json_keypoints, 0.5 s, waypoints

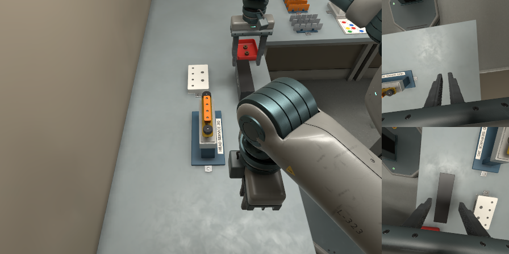R 488 -268 137, 0 0 -100, 100 0 0, 74. L 564 285 240, 0 0 -100, 0 100 0, 16. Base. Camera 647 477 729, 5 -61 -79, -100 -1 -5
{"right": {"points": [487.4, -267.6, 256.8, 441.0, -267.9, 136.6, 535.1, -267.5, 137.0]}, "left": {"points": [563.6, 285.3, 360.4, 563.9, 302.6, 240.3, 563.8, 266.9, 240.5]}, "base": [0.0, 0.0, 0.000]}

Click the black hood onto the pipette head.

{"right": {"points": [483.2, -275.0, 177.7, 435.7, -274.4, 58.0, 529.8, -274.7, 57.5]}, "left": {"points": [563.8, 285.5, 360.2, 564.0, 302.7, 240.1, 563.9, 267.0, 240.3]}, "base": [-0.1, -0.1, 0.000]}
